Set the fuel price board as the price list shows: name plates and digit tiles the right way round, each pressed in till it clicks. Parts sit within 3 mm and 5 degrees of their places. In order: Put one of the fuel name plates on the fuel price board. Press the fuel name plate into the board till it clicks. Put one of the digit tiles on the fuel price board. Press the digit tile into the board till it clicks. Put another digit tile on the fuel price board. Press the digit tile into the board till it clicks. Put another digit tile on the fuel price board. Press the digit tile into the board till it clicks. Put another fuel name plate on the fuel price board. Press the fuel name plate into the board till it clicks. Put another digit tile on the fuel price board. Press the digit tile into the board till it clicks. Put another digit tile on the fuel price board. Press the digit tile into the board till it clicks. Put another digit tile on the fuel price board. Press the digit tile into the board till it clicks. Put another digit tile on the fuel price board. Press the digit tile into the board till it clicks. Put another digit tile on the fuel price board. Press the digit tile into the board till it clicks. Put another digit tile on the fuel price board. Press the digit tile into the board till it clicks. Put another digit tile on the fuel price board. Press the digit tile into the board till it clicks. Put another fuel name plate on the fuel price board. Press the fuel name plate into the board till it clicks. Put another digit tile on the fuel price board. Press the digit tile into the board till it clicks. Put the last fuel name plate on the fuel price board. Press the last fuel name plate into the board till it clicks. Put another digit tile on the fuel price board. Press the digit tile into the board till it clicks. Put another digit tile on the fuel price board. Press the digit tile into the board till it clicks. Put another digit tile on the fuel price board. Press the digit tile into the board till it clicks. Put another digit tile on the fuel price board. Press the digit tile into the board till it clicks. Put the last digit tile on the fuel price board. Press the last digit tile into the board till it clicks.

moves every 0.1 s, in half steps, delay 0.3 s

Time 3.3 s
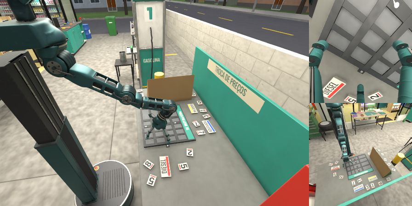C537 R503691413500600500597500524148t500416653i573542653m427542653e459609414

hold
R504502493501492498500t500506500i495497500m505497500
R509504482500478496500t500512500i490494500m510494500
R517504466500458496500t500511500i490494500m510494500
R522504451500442496500t500508500i491495500m509495500
R523504435501428498500t500506500i491495500m509495500
R521504426500420500500t500505500i491495500m509495500
R519502420499414502500t500506500i491495500m509495500
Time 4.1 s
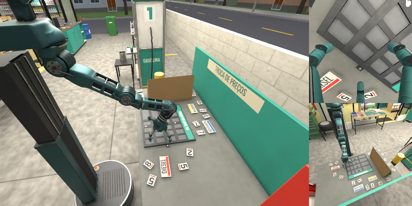C537 R506692409502600501590498543127t500428653i562536653m438536653e459610413

R517500419499412502500t500507500i491495500m509495500
R513500419499412502500t500508500i496498500m503498500
R513500419498412499500t500508500i496498500m504498500
R510502420498412499500t500508500i497498500m504498500
R509502422497414496500t500500499i494497500m506497500
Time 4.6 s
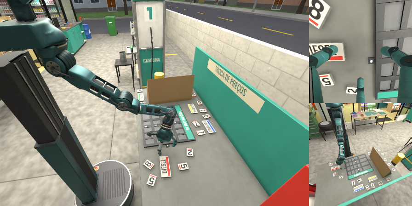C537 R511692390500600503539497592100t500438653i549528653m451528653e455615408

R507504427497420496500t500511499i479488496m521488496
R504506437497430496500t500501500i499500500m500500499
R504506451497444496500t500501500i505503500m495503500
R503504466497462496500t500498500
R501504480499478497500
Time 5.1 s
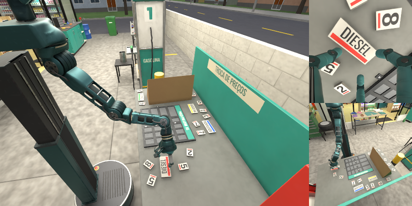C537 R513693370498600501466498594072t500450652i536521651m464521651e445625400

hold
hold
hold
hold
R500522504
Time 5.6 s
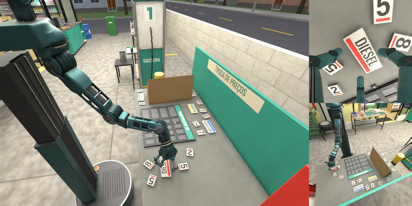C537 R513694363500600500444500583087t500448652i545526652m455526652e440627396

R499544506
R500546504
R502532501
hold
R500506500
hold
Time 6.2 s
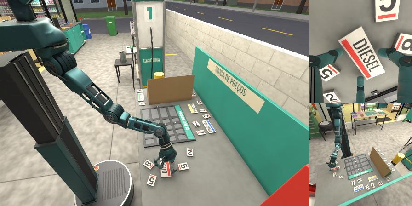C537 R513701364500600500445500583087t500448652i545526652m455526652e442626396

Rt500503500i497499500m503499500
Rt500509500i493496500m507496500
Rt500501500i498499500m502499500
Rt500504500i494497500m506497500
Rt500506499i491495499m509495499
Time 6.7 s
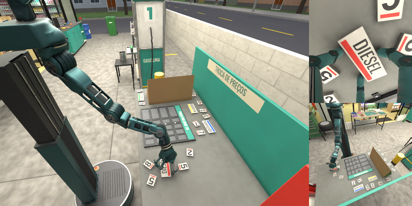C537 R513703364500600500445500583084t500450652i543525652m457525652e443626395

Rt500507499i490494499
R500498500t500508499i488493498m511494498
R500490500t500508499i487492498m511494498
R500478500t500507499
R500464500i487493498m510495498
R497460501t500505499m509495498
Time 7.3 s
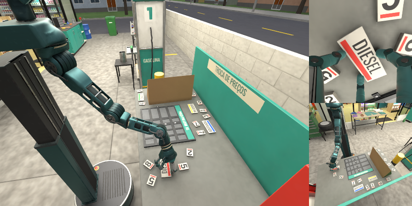C537 R513703364500600500445500583073t500456652i540523652m462522652e443626395

R499470502m509496498
R500488500m509496498
Rm509496498
Rm509497498
R499498502500502500500m510497498
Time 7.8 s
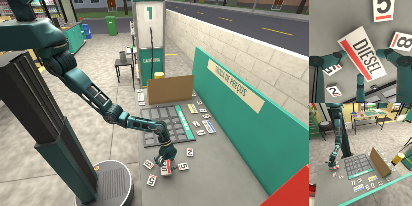C537 R513695364500600500445500583071t500458652i541523653m463521652e440628396

R497490519503512499500m510497498
R495482542507526499500m510497498
R491472569512544497500i487493497m510498498
R486468587518560495500m510498498
R485470599526572493500m510498498
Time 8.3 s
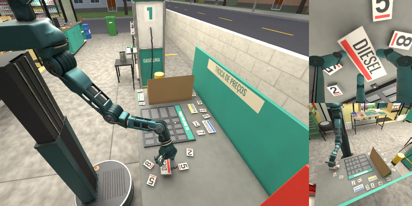C537 R513695366500600501447499585071t500458652i541523653m463521652e440628397

R482476605534578490500m510498498
R481482607539580488500m510499498
R481486607540580486500m510499498
R479490610543580485500m510499498
R477494611543578485500i487493498m510499499
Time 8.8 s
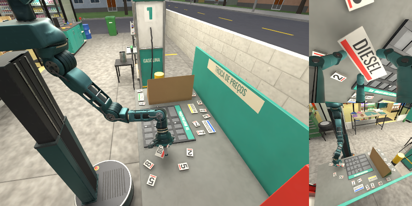C537 R510688388511598517497484599071t500458652i541523652m463521652e438631404

R475494610544578488500i487493498m510499499
R474494608545576491500i487493498m510499499
R471496604545574495500t500504499m510499498
R470500599541572502500m510500498
R469502596538570510500i487493497m510500498
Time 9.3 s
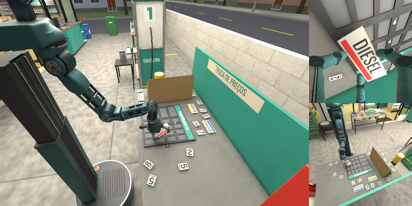C537 R506685416542585531553449568071t500458652i541523652m463521652e426638410

R465506594534568517500i487494498m510500499
R461508594528568525500i487494498m510500499
R457510592524566534500i487494498m510500499
R452510593518564545500i487494498m510499498
R447512594515564552500i487494498m510499498
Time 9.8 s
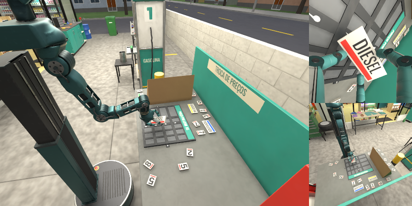C537 R499685441558578524579439505071t500458652i541523652m463521652e415642415

R442516596511564559500i486494498m510499498
R438524594508562562500i486494498m510500499
R441530585502554555500i486494498m510500499
R448534570499544544500i486494498m510500499
R460530550499530529500i486494498m510499498
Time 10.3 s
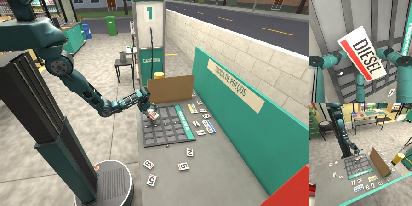C537 R485688464534594507582474449071t500458652i541523652m463521652e421639424

R473520532498520517500i486494498m510499498
R486510515500510509500i486494498m510499498
Ri486494497m510500498
Ri486494497m510500498
Ri486494497m510500498
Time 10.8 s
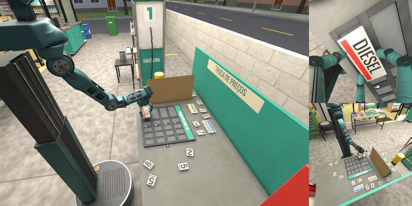C537 R472696479501600500564499423071t500458652i541523653m463521652e426634432

R500502500i486494498m510499499
R502510501i486494498m510499499
R502516501i486494498m510499499
R502516501i486494497m510499498
R502512501t500503500i489496498m508499499
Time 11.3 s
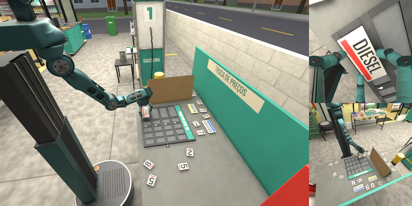C537 R472697480500600500563500422071t500458652i541523653m463521652e427634432

Rt500501500i496498500m503500500
Rt500499500i501500500m499500500
R500500500t500499500i501501500m499501500
Rt500498500i501501500m498501500
Rt500497500i502501500m498501500
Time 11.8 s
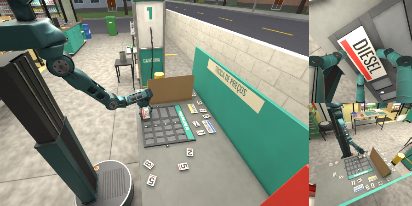C537 R472700480500600500563500422072t500457652i541524653m463521653e427633433

Rt500495500i503502500m496502500
Ri502501500m496502500
Rt500498500i500500499
Rt500499500i498499500m498501500
R500498500t500499500
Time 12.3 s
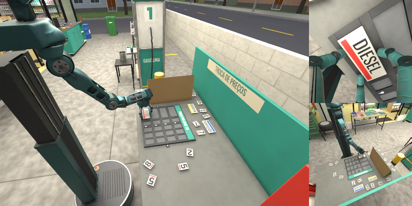C537 R472700480500600500563500422079t500454652i544525653m460523653e427633433

R500486500
R500476500t500503500i498499500m503499500
R502480501t500509501i493496500m507496500
R504492500t500512501i490494500m510494500
R508498502t500512500i489494500m510494500
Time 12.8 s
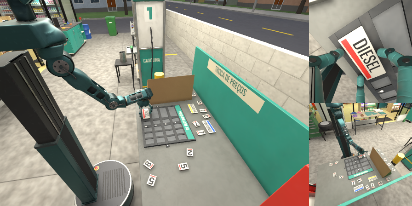C537 R472698480500600500563500422082t500451652i543525653m457525653e427634433

R510500503t500511500i489494500m511494500
Rt500506500i495497500m505497500
R502502501t500504500i495497500m505497500
Rt500504499i496498499m504498499
R498502499t500507498i491495497m508495497
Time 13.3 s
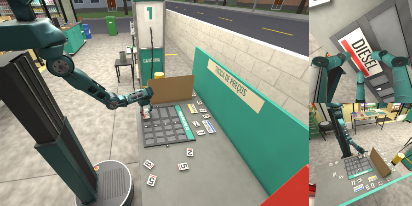C537 R474696481500600500563500422050t500468653i530517653m471517653e428633433

Rt500499500i499499500m501499500
R500504500t500497501
R500508500
R500514500t500499500
R500526500
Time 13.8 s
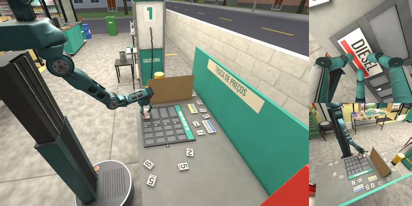C537 R474697481500600500563500422038t500472652i524514652m476514652e428633433

R500538500
R500538500
hold
R500536500497500501500t500503499i496498499m504498499
Rt500507498i492495497m508495498
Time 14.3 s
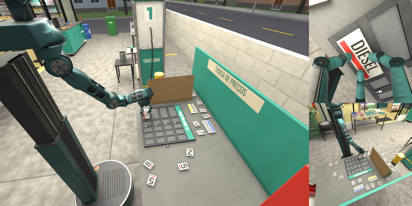C537 R474698481501600501563501422042t500470652i525514652m475515651e429632434

R500536500i491495497m509495498
R501530498i493496498
R504504495t500501501i501500501m501500501
R505480489496504498500t500493503i510506503m492505503
R510470467496512498500t500489502i514508503m486508503
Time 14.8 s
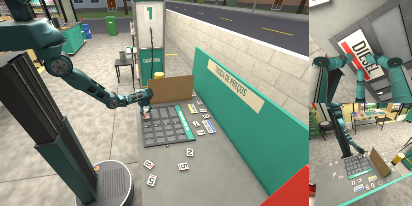C537 R473699482500600502563502422030t500473650i518510649m480512649e429632434

R512468439497526501500i512507502
R512474403497540501500m493504501
R513478382500550500500
R516488372500558500500
R519494371499562502500
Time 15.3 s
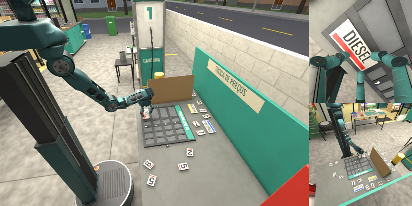C537 R476694473499600500553500415055t500463652i530518652m469518652e427635430

R519498371497562501500
R516500372497560501500
R512502370497560501500
R512504370498562499500
R513504368498562499500
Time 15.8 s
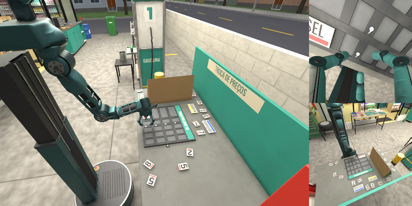C537 R480691440499600501504501400058t500463652i532519652m468519652e417641415

R512504370498562499500
R512504370498562499500
R511506369497562501500
R511506369497562501500
R511506372496560498500
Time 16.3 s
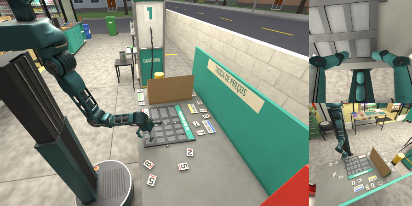C537 R482692407499600501451501413058t500463652i532519652m468519652e411643406

R510508385496554498500
R507508403496546498500
R506506429496534498500
R504504455498522499500
R502502479498510499500
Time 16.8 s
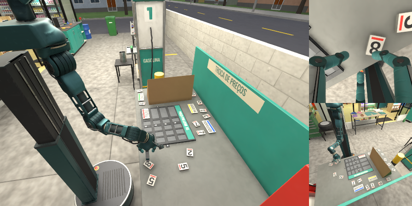C537 R484693376499600501414500448058t500463652i532519652m468519652e411642398

hold
R500500500
R500500500
R500504500500500500500
R499522502
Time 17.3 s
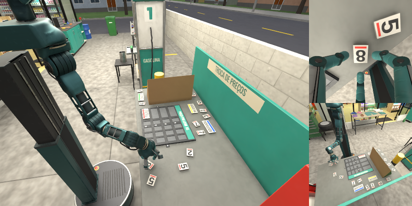C537 R485694367500600500408500461058t500463652i532519652m468519652e413641395

R499542502
R498544504
R499532502
R500518500
hold
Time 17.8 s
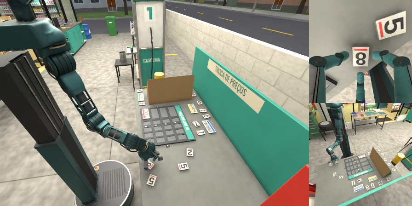C537 R485700368500600500408500461058t500463652i532519652m468519652e412642395

hold
Rt500502500i498499500m502499500
Rt500507500i493496500m507496500
Rt500501500i499499500m501499500
Rt500504499i494497498m506497498
Rt500503500i497498500m503498500
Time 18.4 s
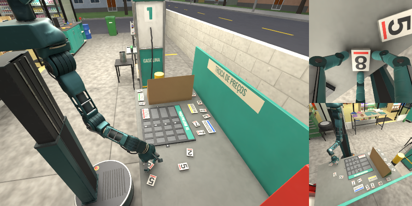C537 R485703368500600500408500461057t500463652i532518652m468518652e412642395

hold
Rt500499500i500500501m500500501
Rt500503499i496497498m505497498
R500498500i494497498
R500490500t500506499i493496498m506496498
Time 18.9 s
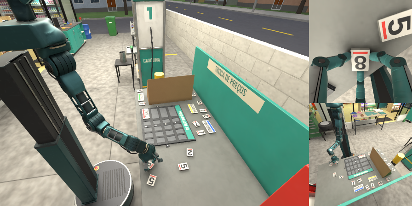C537 R485703368501600500408501461046t500468652i527516652m473516652e412642395

R500478500
R500466500i494497498
R500460500
R500472500
hold
hold
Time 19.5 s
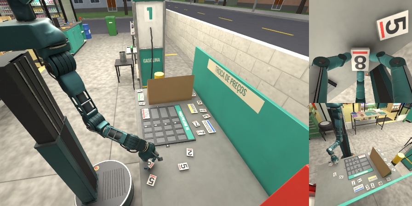C537 R485699368501600500408501461044t500469652i526515652m474515652e412642396

R500500500
R496498498499498502500
R486492488495486502500
R471484477488472501500
R452478466480456504500
R439476457473442505500
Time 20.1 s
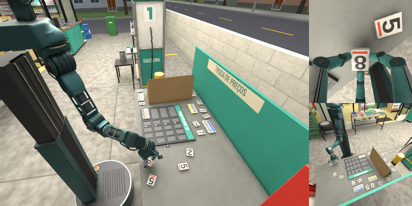C537 R484695368500600500408500460044t500469652i526515652m474515652e412642395

R430478448466430506500
R423486443461426507500
R421494443458424508500
R421498443457426510500
R424502447457428510500
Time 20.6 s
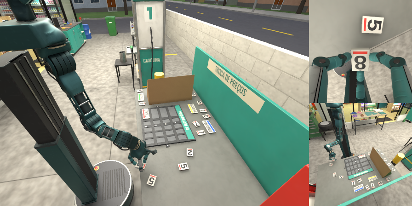C537 R472690358502598481432487428044t500469652i526515652m474515652e408643396

R425502448459430511500
R427502449463432513500
R429500450465434516500
R430498452468436520500
R430496452472436524500
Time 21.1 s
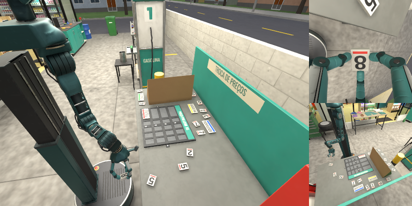C537 R453689343518586452489453412044t500469652i526515652m474515652e396645402

R430498452477436529500
R430498452483436534500
R430500452491436536500
R428500451497434538500
R426500451503434539500
